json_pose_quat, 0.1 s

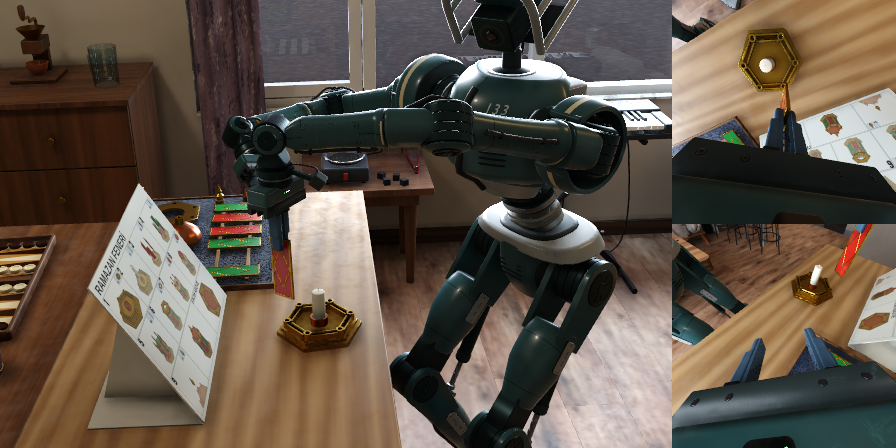R 404 -315 143, 0 85 -53, 94 18 28, 56. L 562 -32 197, -1 1 -100, 93 36 0, 4. Base. Camera 1233 1194 880, -49 -76 -42, -83 56 -3
{"right": {"position": [0.404, -0.315, 0.143], "rotation": [0.281, -0.507, -0.714, -0.393], "gripper": 0.056}, "left": {"position": [0.562, -0.032, 0.197], "rotation": [0.005, -0.568, -0.823, -0.002], "gripper": 0.004}, "base": [0.000, 0.000, 0.000]}

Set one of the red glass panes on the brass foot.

{"right": {"position": [0.404, -0.361, 0.130], "rotation": [0.211, -0.474, -0.793, -0.320]}, "left": {"position": [0.574, -0.004, 0.177], "rotation": [0.005, -0.657, -0.754, -0.003], "gripper": 0.000}}
